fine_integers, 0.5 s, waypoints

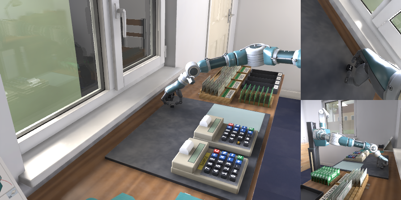R 726 -343 777, 0 0 -100, 99 14 0, 18, tips 17 24 107, 17 70 108, 7 44 74, -10 40 66, -22 39 59. Base. Camera 656 982 1413, 13 -90 -42, -99 -13 -1
72563,-34269,77673,-20546,-23733,17,1808,1735,2364,10685,1718,6993,10801,662,4351,7393,-973,4026,6615,-2160,3931,5913,0,0,0

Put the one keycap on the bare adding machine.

72565,-34219,77025,-20578,-23765,-83,1819,1733,2371,10683,1691,6953,10786,663,4352,7404,-975,4032,6637,-2144,3963,5891,5,13,-1
